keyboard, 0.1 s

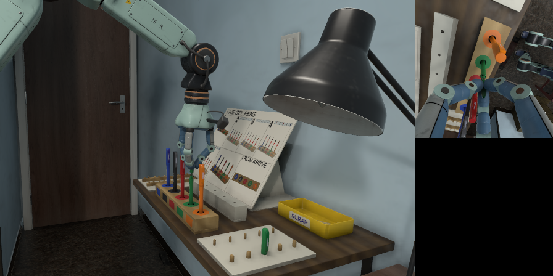R -33 166 761, -5 100 5, -96 -3 -27, 4, tips 0 -10 146, 8 4 146, -10 5 146. Base. Camera 309, 0 13 99, 100 -2 0

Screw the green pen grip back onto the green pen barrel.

> r10 x4
